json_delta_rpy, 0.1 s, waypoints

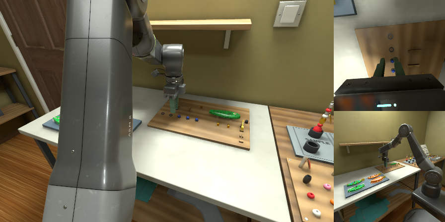R 634 89 59, 0 0 -100, 100 -2 0, 24. Base. Camera 67 -121 421, 78 34 -53, 38 -93 -3

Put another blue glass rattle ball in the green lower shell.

{"arm": {"position": {"x": 7.4, "y": -16.4, "z": -8.2}, "rotation": {"roll": -0.3, "pitch": -0.2, "yaw": -0.4}}, "base": {"forward": 0.3, "left": 0.2, "turn_left": 0.0}}
